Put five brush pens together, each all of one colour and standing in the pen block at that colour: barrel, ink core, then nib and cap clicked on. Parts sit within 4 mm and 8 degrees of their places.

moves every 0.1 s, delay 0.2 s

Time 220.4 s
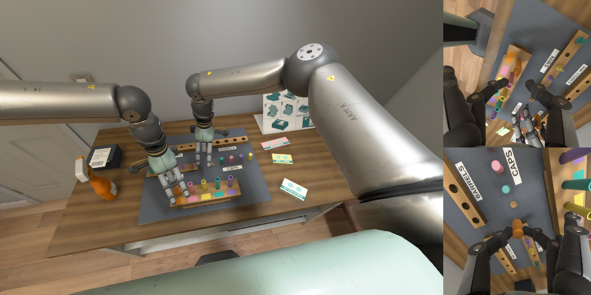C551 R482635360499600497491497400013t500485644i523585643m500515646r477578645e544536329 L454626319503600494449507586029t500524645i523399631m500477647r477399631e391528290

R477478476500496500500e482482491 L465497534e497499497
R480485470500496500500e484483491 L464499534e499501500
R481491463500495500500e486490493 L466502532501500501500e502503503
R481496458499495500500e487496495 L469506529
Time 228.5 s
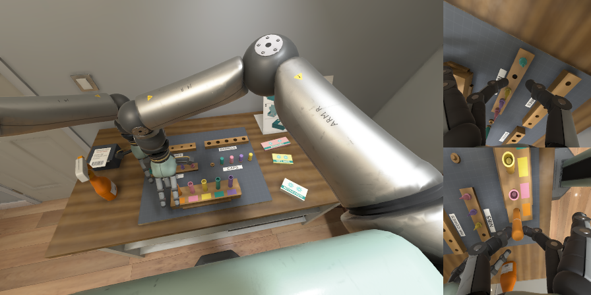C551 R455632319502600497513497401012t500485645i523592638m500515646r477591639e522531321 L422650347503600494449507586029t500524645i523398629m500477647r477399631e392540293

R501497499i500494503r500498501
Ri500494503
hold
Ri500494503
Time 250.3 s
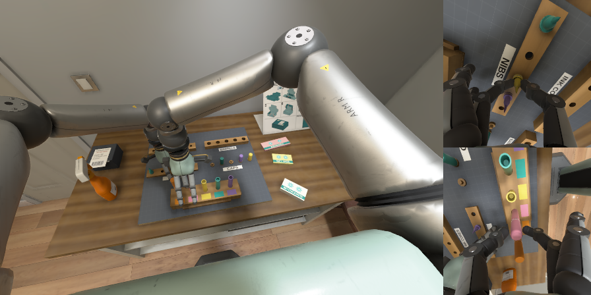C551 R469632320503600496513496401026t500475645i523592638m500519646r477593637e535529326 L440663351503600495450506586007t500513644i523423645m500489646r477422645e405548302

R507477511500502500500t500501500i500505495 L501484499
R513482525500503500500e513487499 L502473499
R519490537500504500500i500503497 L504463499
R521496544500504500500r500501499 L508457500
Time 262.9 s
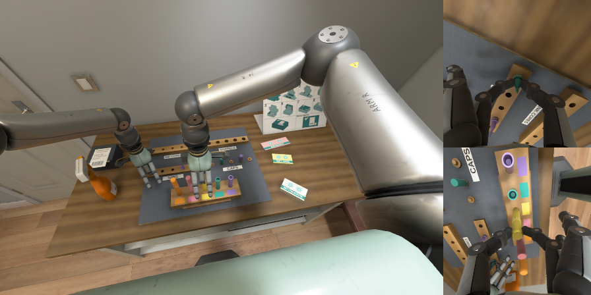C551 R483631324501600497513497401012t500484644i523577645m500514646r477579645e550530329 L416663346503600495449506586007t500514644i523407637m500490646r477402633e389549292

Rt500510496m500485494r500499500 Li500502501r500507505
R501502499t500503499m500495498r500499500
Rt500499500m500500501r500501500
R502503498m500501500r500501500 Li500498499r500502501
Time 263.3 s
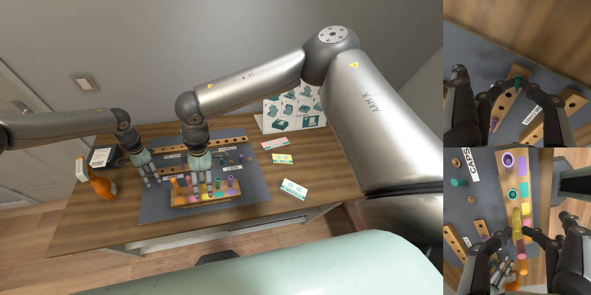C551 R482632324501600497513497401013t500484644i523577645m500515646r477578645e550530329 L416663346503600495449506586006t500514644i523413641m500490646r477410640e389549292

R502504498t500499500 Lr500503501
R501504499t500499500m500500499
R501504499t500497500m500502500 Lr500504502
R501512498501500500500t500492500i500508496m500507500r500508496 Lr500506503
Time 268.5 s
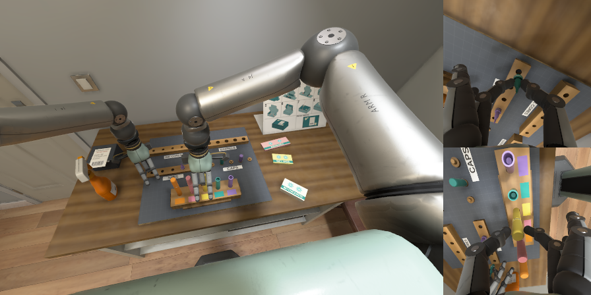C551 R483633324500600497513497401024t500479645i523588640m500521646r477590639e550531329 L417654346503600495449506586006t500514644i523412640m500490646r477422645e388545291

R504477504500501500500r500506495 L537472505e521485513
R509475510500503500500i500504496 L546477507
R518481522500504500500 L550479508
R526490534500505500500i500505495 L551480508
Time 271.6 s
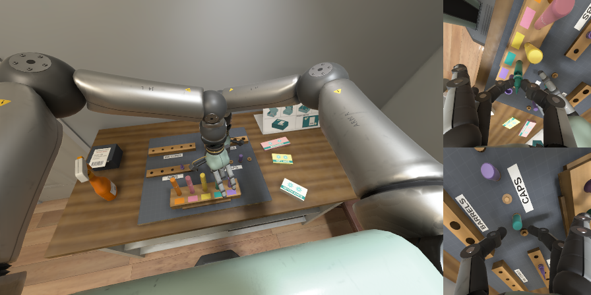C551 R500654363500600497483497401036t500472645i523597634m500526646r477601631e557546331 L497633325503600495449506586006t500514644i523412640m500490646r477422645e429533308

R501509498t500505500m500495500 L499502498500500499500
R501512498 L499504498
R500511498t500505500m500496500r500502498 L499506499
R500508499t500505500m500496500 L500507499
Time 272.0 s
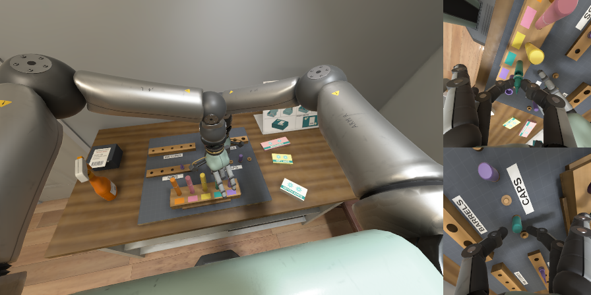C551 R500657363499600497483497401028t500476645i523597634m500522646r477601631e556549331 L496635324504600494449507586006t500514644i523412640m500490646r477422645e429534308

R501504499t500505500m500496500 L500507499
Rt500505500m500496500 L500506498
Rt500505500m500496500 L500504498
Rt500505500m500496500
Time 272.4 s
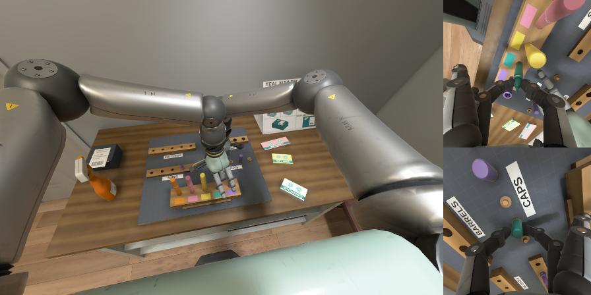C551 R500660363500600497483497401019t500481645i523597634m500518646r477600631e556550331 L497637325504600494449507586006t500514644i523412640m500490646r477422645e429536308

Rt500501500m500499500
Rt500505498i500504496m500491497r500501499
Rt500510496i500501499m500483493r500498501
Rt500514494i500498502m500478490r500495504 L500503499
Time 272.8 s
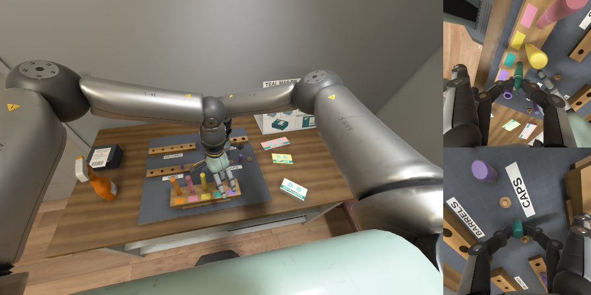C551 R500660363500600497483497401015t500483645i523597634m500516647r477600632e556550332 L497638325504600495449507586006t500514644i523412640m500490646r477422645e429536308

Ri500496503r500494505 L500506499
Rt500515494i500495503m500479491r500495503 L499509498
Ri500495503r500497502 L499512498
Rt500514494i500494504r500498502 L499514498
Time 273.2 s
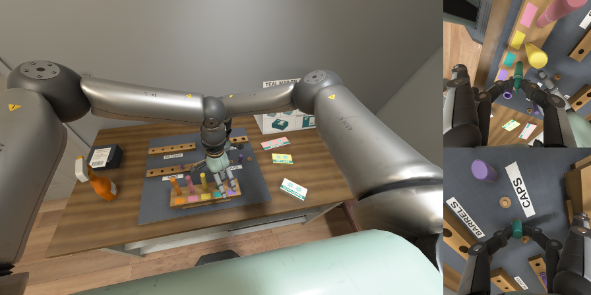C551 R500660363500600497483497401012t500484644i523593637m500515646r477592638e556550332 L497638325504600495449507586006t500513644i523412640m500489646r477422645e429537309

Ri500493504m500478490r500494503
Ri500493504r500496502
Rr500499500 L499507499
Ri500495502 L499501499
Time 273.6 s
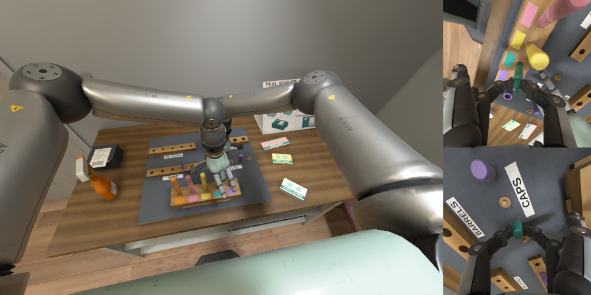C551 R500660364500600497483497401012t500485644i523585642m500515646r477584643e556551332 L497639325504600495449507586006t500513643i523412640m500489645r477422645e429537309

R500499500 L499498499
Ri500496502 L500495498
L500495498
hold
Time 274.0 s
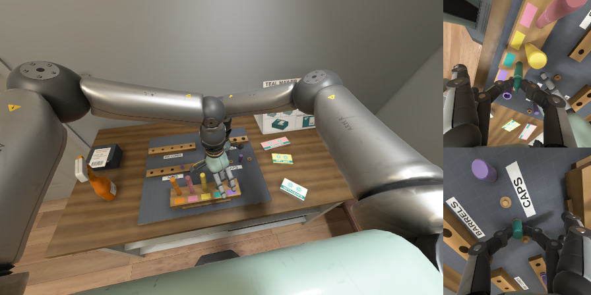C551 R500660363500600497483497401012t500485644i523580644m500515646r477583644e556550331 L496638325504600494449507586006t500513644i523412640m500489646r477422645e429537308

hold
hold
L499502498t500490496m500517492r500501500e502499500
Re496499500 L499505498t500496499m500506498r500501500
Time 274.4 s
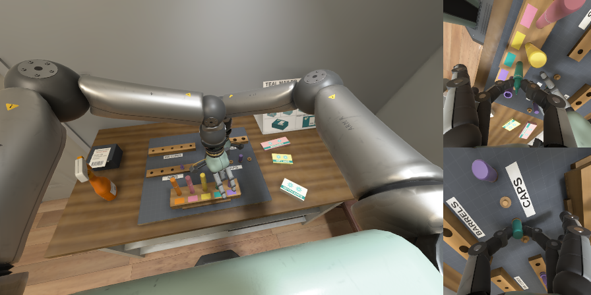C551 R500660363500600497483497401012t500485644i523578645m500515646r477583644e556550331 L497637325504600494449507586006t500514644i523412640m500489646r477422645e429536308

L499504498t500501500m500499500r500499500
Lr500499500
Lt500501500
Lt500501500m500500499
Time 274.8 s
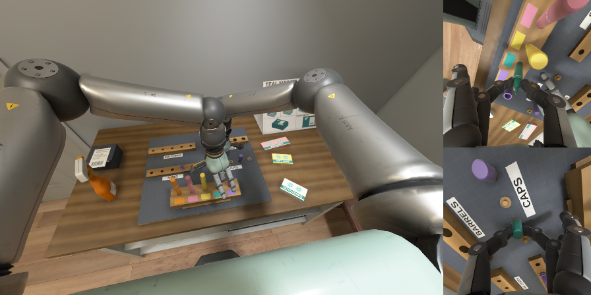C551 R500660363500600497483497401012t500485644i523578645m500515646r477583644e556549331 L497638324504600495449507586009t500514644i523412640m500487646r477421644e429536308

Lt500503500m500498500
R500498499 L499499499t500509500i500495497m500491500r500492496
R500491499 L500492499t500512500i500494496m500488500r500485491
R500481499500499500500 L500482499t500509501i500494496m500492501r500484490
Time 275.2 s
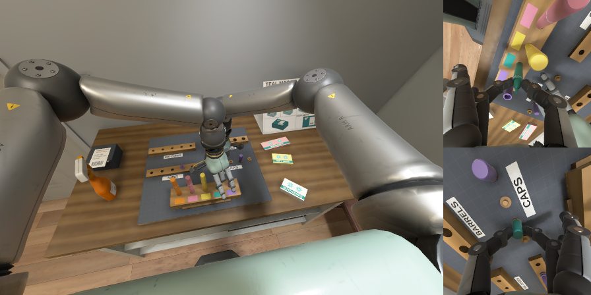C551 R500660363500600497483497401012t500485644i523578645m500515646r477583644e556549331 L496638324504600494449507586015t500518644i523411640m500485646r477420644e429536308

R501468499500498500500 L499472498t500503501i500494495r500485490
R504458499500496500500 L497467500i500495496r500489492
R509451500500494500500 L489471509i500493494m500501500
R514449501500493500500 L479480520t500499500i500494495
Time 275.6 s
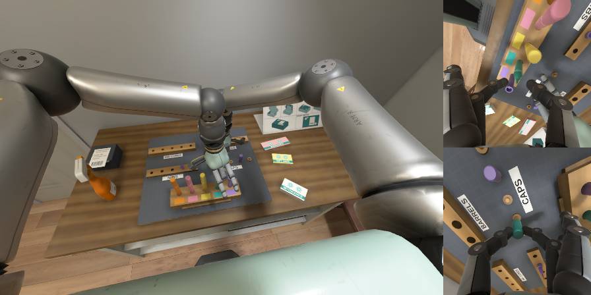C551 R501650363500600497485497401012t500485644i523578645m500515646r477583644e557545331 L496630324504600495449507586031t500525645i523405635m500477647r477402633e428532307

R515453499500494500500e514470494 L469490530
R513459495499495500500e513472493 L463497535i500498498r500499499
R508466487499495500500 L461499537
R502473478500495500500 L461500537
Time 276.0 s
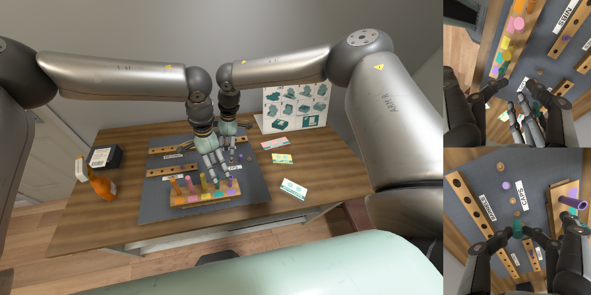C551 R507628363499600497495497400012t500485644i523578645m500515646r477583644e567528328 L484623337504600494449507586029t500525645i523398630m500477647r477398630e421527304

R494482467500495499500 L464505531i500499499
R488490459500495499500 L467512524
R482496453500494500500 L469522517
R480499450499494500500 L470531511e494516502
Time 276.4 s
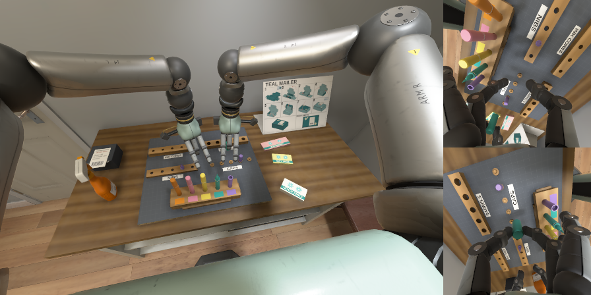C551 R505620351500600497503497400012t500485644i523578645m500515646r477583644e570523326 L469626351504600494449507586029t500525645i523398629m500477647r477398629e417528304

R481501452499494500500 L473539504501501501500
R484501458499495500500e487498501 L476545499
R488503469499497500500 L480546497501500500500
R493505481500498500500 L485541497
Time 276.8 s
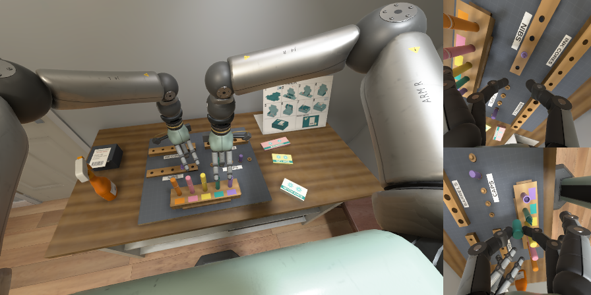C551 R499620333500600497511497401012t500485644i523578645m500515646r477583644e568523326 L458639354503600494450507586029t500525645i523398629m500477647r477398629e415534304

R497504491 L491530498
L497520498
L500509498
hold
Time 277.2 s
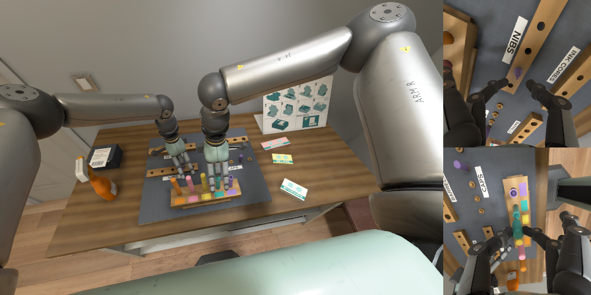C551 R496622326501600497514497401012t500485644i523578645m500515646r477583644e565523327 L453656353504600494450507586029t500525645i523398629m500477647r477398629e412545305

hold
hold
R500502499499500500500 L499504498t500498500m500503500
R501504499498500500500 L499510498t500495500m500506500
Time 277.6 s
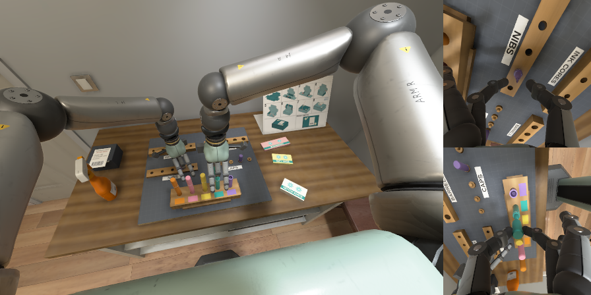C551 R496622326501600497514497401012t500485644i523578645m500515646r477583644e564523327 L453657353503600495450506586029t500525645i523398629m500477647r477398629e412546305

R501507499 L499512498
R501510499 L500510499t500495500m500506500
R501513498 L501507498t500495500m500506500
R500513498 L500504498t500495500m500506500
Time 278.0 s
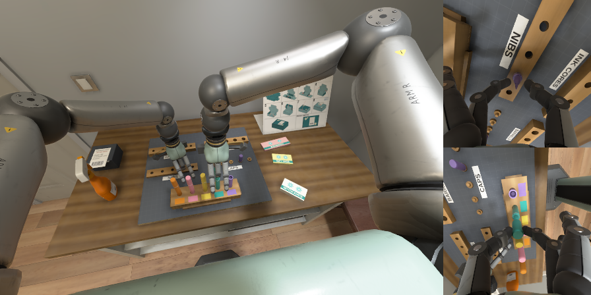C551 R496624326501600495514495401012t500485644i523578645m500515646r477583644e565524327 L452661353503600494450506586020t500521645i523398629m500482647r477398629e412548305

R500512499 Lt500495500m500506500
R500510499 Lt500495500m500506500
R500507499 Lt500498499m500505498
R500505499 Lt500493497i500504503m500513494r500504503
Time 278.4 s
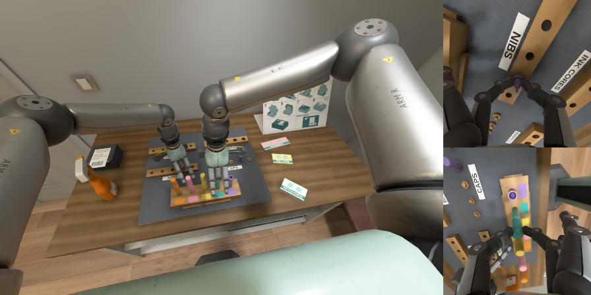C551 R496630326501600495514495401012t500485644i523578645m500515646r477583644e564528328 L452663353503600494450506586010t500516645i523398629m500488647r477398629e413550305

Lt500488494i500506505m500521489r500506505
Lt500485493i500506505m500522488r500506505
Li500506505m500522489r500506505
Lt500486494i500506505r500506505
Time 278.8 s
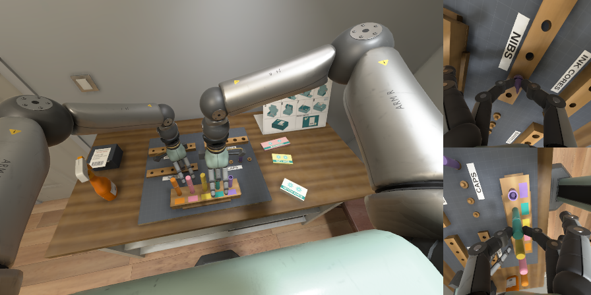C551 R496631326500600495514495401012t500485644i523578645m500515646r477583644e563529329 L452663353503600495450506586007t500515644i523402633m500490646r477403633e412550305

Rt500510496i500499500m500483493r500505497 Li500507505r500507505
R501502499t500503499i500499500m500494498r500502499 Li500507504r500507504
Rt500499500i500501500m500500501r500499500 Li500507504r500507504
R501503498i500501500m500501500r500499501 Li500507504r500507504
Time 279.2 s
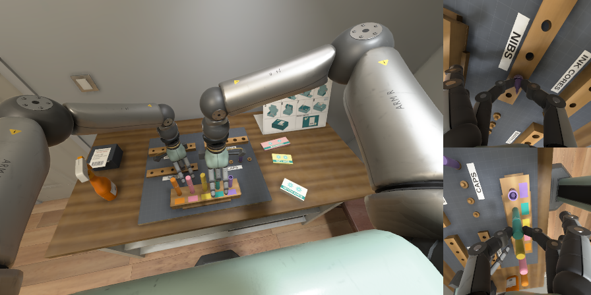C551 R496631326500600495514495401013t500485644i523577645m500515646r477585643e563529329 L452663353503600494450506586007t500514644i523410639m500490646r477411639e413550305

R501504498t500499500 Li500507504r500507504
R500504498t500499500m500500499r500498502 Li500507503r500507503
R500505499501500500500t500496500i500505497m500502500r500504498
R500512498t500491500i500511494m500507500r500509494 Li500504502r500504502
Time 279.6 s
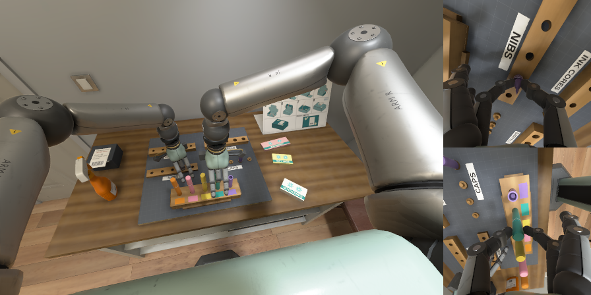C551 R496633326501600495514495401016t500483644i523579645m500517646r477583644e563530329 L452663353503600494450507586007t500514644i523419644m500490646r477419644e413550305

R500521498502500500500t500488500i500516490m500511500r500510493
R500529498502500500500t500488500i500513491m500512500r500514490
R499533498502501501500i500512491m500508500r500511492e491518503
R499529498502501501500i500509493e494517503
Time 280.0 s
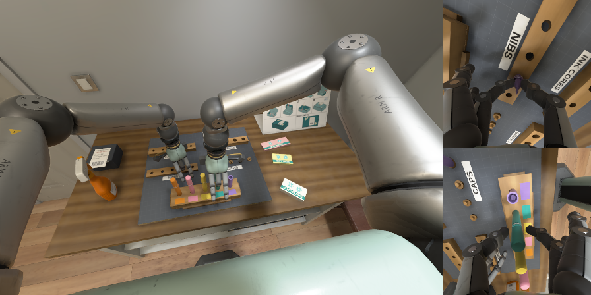C551 R496640326501600497514497401032t500475645i523591638m500525646r477588640e562533330 L452663353503600495450506586007t500514644i523422645m500490646r477422645e412550305

R500522498502500501500m500501500r500504496
R501517498i500504497r500504496
R502514499501500500500
R502511499r500503498
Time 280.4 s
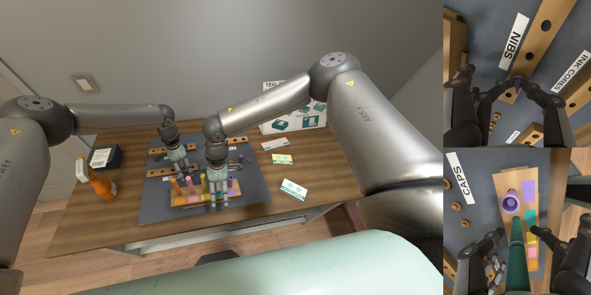C551 R496653326500600499513499401044t500468645i523602630m500530646r477597634e559542331 L452663352503600494450507586007t500514644i523423645m500490646r477423646e413550305

R503513499
R503513499r500504497
Rr500504496
L501500501
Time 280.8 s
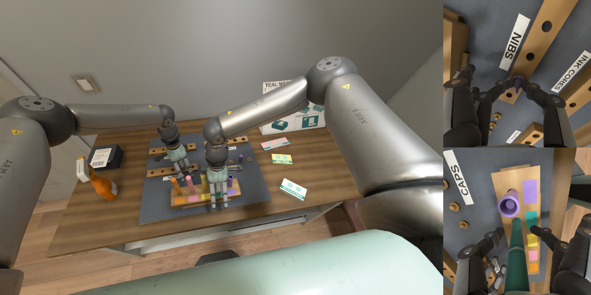C551 R496654327499600501513501401044t500468645i523603629m500530646r477599633e559543332 L452663353503600495449506586007t500514644i523423645m500490646r477423646e413550306

R503513498r500503497
Rr500502498
R503511498t500501500m500498500r500504496
R502503498t500504500m500495500
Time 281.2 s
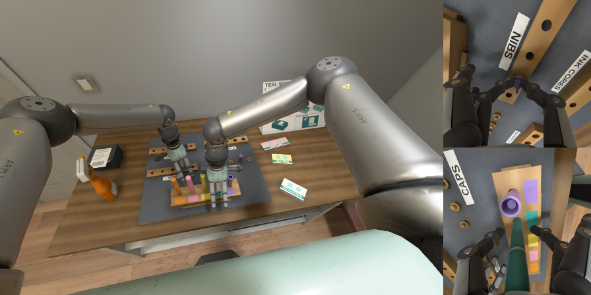C551 R495654327499600501513501401044t500468645i523603629m500530646r477599632e559543332 L452663353503600495450506586007t500515644i523423645m500490646r477423646e413551306

R501492498r500504496
R501478498498500500500t500504500m500495500
R501466499498500500500t500504500m500495500
R501463499498500499500t500504500m500495500e504474496
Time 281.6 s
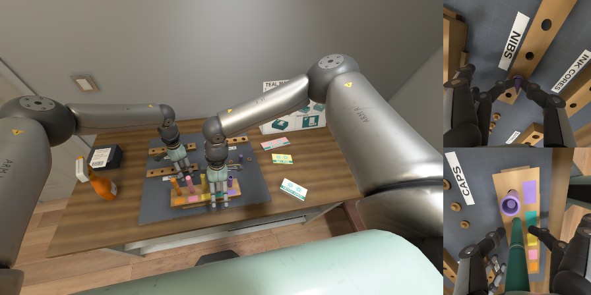C551 R496651326500600499513499401037t500471645i523603629m500526646r477598633e559542331 L452663353503600494450507586007t500514644i523423645m500490646r477423646e413550305

R501465499498500499500t500504500m500495500
R501473500498500499500t500504500m500495500
R501482500498500500500t500504500m500495500
R500490500t500504500m500495500
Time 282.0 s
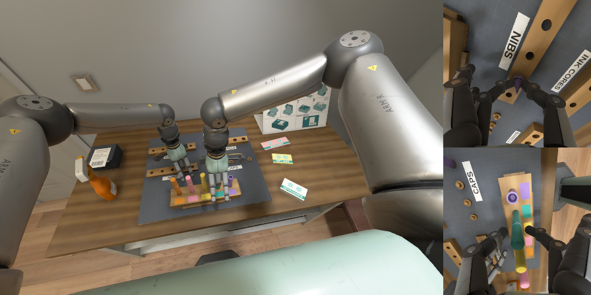C551 R496635326501600496513496401026t500476644i523603629m500520646r477598633e562531329 L452662353503600495450506586007t500514644i523423645m500490646r477423646e413550305

R500495499t500504500m500495500
Rt500504500m500495500
Rt500504500m500495500
Rt500499501m500499500
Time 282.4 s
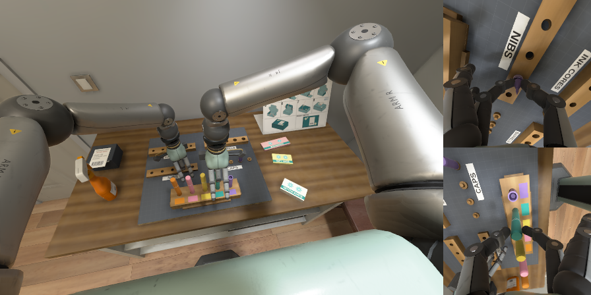C551 R496632326500600495513495401017t500480644i523603629m500515647r477598633e563529329 L452663353503600494450507586007t500514644i523423645m500490646r477423646e413550305

Rt500504499i500499501m500492497r500503497
Rt500510496i500496504m500483492r500501500
R500499499t500514494i500492506m500478489r500497502
R500496499t500514494i500493506m500480490r500495504
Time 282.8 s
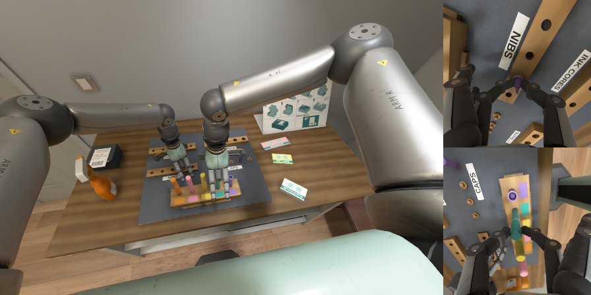C551 R496632326501600495513495401014t500481645i523602630m500512646r477598634e563529329 L452663353503600494450507586007t500514644i523423645m500490646r477423646e413550305

R500492499t500515494i500494505m500480490r500494505
R501494499t500514495i500493505r500493505
Rr500495503
R501499499
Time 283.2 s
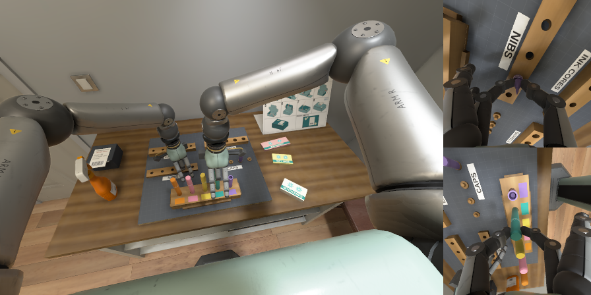C551 R496630326500600495513495401012t500482644i523593637m500512646r477592638e564528328 L452663353503600494450507586007t500514644i523423645m500490646r477423646e413550305

Ri500495503r500496502
R500500499t500511496m500484493
R500504498t500504499i500499500m500494498r500500501
R500507497t500499500i500503498m500501500r500502499
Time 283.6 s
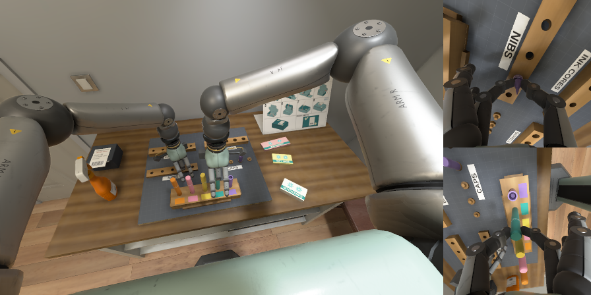C551 R496630326500600495513495401012t500482644i523588640m500512646r477587641e564528328 L452663353503600494450507586007t500514644i523423645m500490646r477423646e413550305

R500505497
Rt500499500
Rt500499500m500500499
Rt500497500m500502500
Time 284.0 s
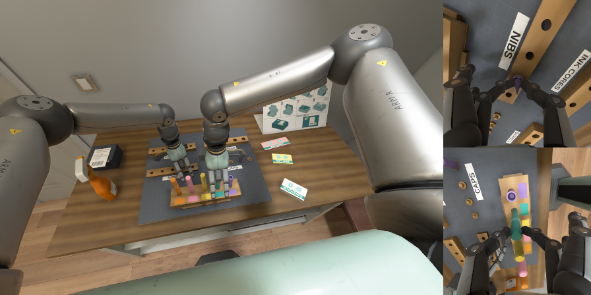C551 R496632326501600495513495401017t500480645i523589639m500514646r477588640e563530329 L452663353503600494450507586007t500514644i523423645m500490646r477423646e413550305

Rt500492500i500504497m500509500r500505497
R501499499t500490500i500508494m500512500r500509493 L500498499
R501492499t500493500i500510493m500509500r500509493 L500491499
R501483500t500498500i500508493r500504497 L501482499
R504477504500501500500i500506495r500504497 L503469499
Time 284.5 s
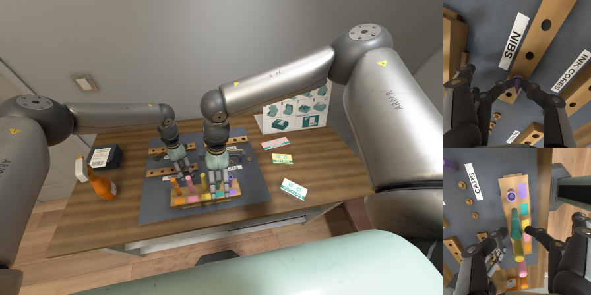C551 R496632325501600495513495401032t500473645i523594636m500523646r477594636e563530329 L452662353503600494450507586007t500514644i523423645m500490646r477423646e413550305

R509477510500502500500r500504496 L507461498e502475499
R517483523500504500500r500504496 L516457501
R525491534500505500500r500504497 L527459503
R530497542500506500500r500503497 L537462505
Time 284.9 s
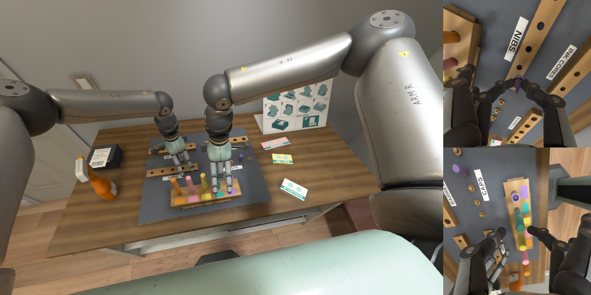C551 R500623331500600495510495401036t500472645i523602629m500526646r477596635e569524327 L456646353503600495449506586007t500514644i523423645m500490646r477423646e413539304

R532499544501506500500e516499496 L542467505
R532500544501506500500r500504497 L545472500
R530500542501506500500r500504497 L545476494
R526505537501505499500 L542482486
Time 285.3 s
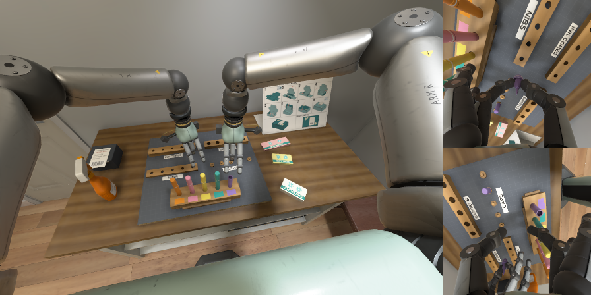C551 R511622347500600495502495400036t500472645i523602629m500526646r477596635e575524325 L470633355503600495449506586007t500514644i523423645m500490646r477423646e420533305

R523510533501505499500r500504496 L539487478
R516518524501505500500r500504496 L537494471
R510527516501504500500r500503497 L537498466e515497501
R505537509501504500500 L538500461e518500502
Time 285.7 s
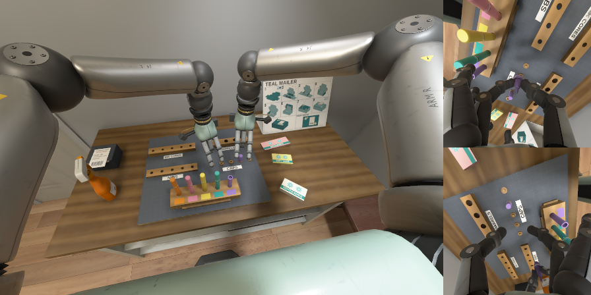C551 R523626365499600496493495400036t500472645i523602629m500526646r477600631e579527326 L490626347503600495449506586007t500514644i523423645m500490646r477423646e432530307

R502544504501505500500 L537501461e519503502
R500545500501506500500 L532508466
R498541499500505500500 L526514472
R498530499500503500500 L516515483
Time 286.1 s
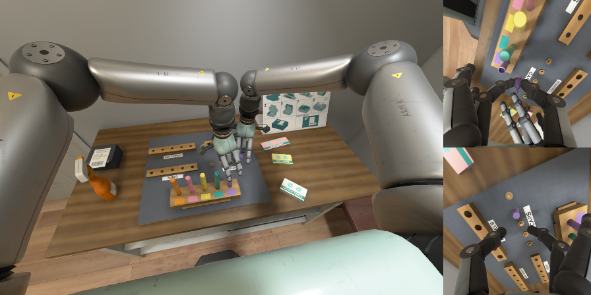C551 R524645368499600496486496401036t500472645i523602629m500526646r477602629e577538328 L506628332503600495450506586007t500514644i523423645m500490646r477423646e439531308

R498520498 L506514492
R499509498 L500509496500500500500
hold
R499498499501500500500
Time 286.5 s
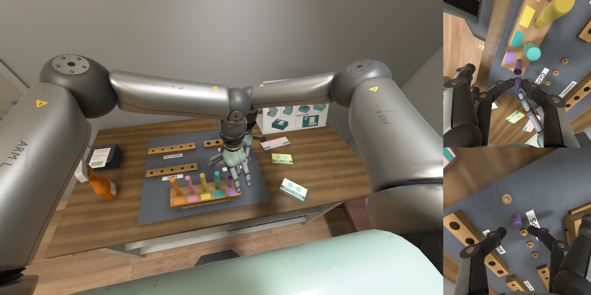C551 R524655368499600496484496401036t500472645i523602629m500526646r477602629e575545329 L510634327503600495450506586007t500514644i523423645m500490646r477423646e442535309

hold
hold
R500504498t500501500m500499500 L498500498
R501509498t500505500m500496500 L497501497500500499500
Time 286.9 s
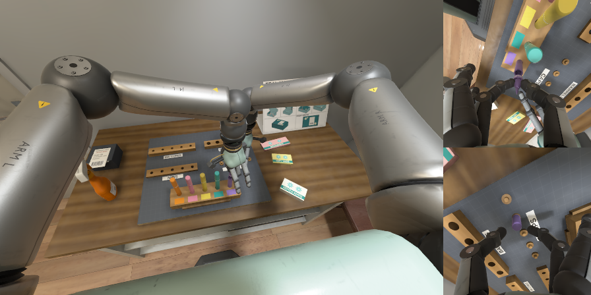C551 R524655368499600496484496401036t500472645i523602629m500526646r477602629e575545329 L510634327503600495450506586007t500514644i523423645m500490646r477423646e443535309

R501511498 L497501497
R500511498m500496500 L498501498
R499508498t500504500m500496500e494504502 L499503498
R499503499t500504500m500496500 L499506498
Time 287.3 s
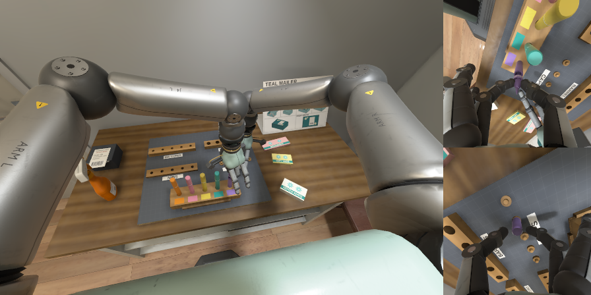C551 R525659368499600496484496401028t500476645i523602629m500522646r477602629e575548330 L510634327504600495450506586007t500514644i523423645m500490646r477423646e441535309

R499500499t500504500m500496500 L499507499
Rt500504500m500496500 L499507499
Rt500504500m500496500 L499505499
Rt500504500m500496500 L499504498
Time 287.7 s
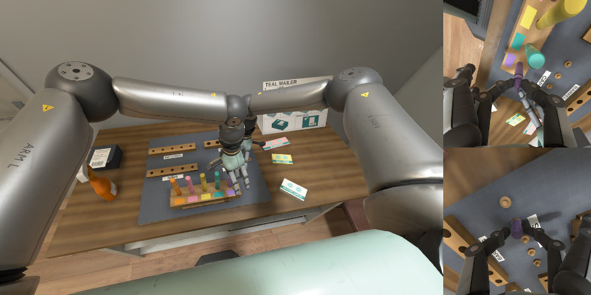C551 R525661368499600496484496401020t500480645i523602629m500518646r477602629e574548330 L510637327504600495450506586007t500514644i523423645m500490646r477423646e442537309

Rt500500501m500499500 L499504498
Rt500504498i500498502m500492497r500498502
Rt500509496i500494505m500485494r500494505
Rt500513494m500481491
